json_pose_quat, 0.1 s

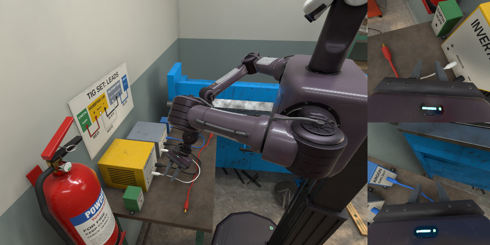R 528 -322 73, 45 -38 -80, -75 -66 -11, 38. L 478 121 71, 28 54 -79, 95 -26 16, 31. Base. Camera 182 605 756, 34 -75 -57, -91 -41 -1
{"right": {"position": [0.528, -0.322, 0.073], "rotation": [0.080, 0.858, -0.407, 0.302], "gripper": 0.038}, "left": {"position": [0.478, 0.121, 0.071], "rotation": [0.130, -0.738, -0.594, -0.293], "gripper": 0.031}, "base": [0.000, 0.000, 0.000]}

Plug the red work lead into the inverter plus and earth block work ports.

{"right": {"position": [0.494, -0.318, 0.068], "rotation": [0.120, 0.825, -0.473, 0.285]}, "left": {"position": [0.445, 0.143, 0.067], "rotation": [0.173, -0.692, -0.648, -0.266]}}
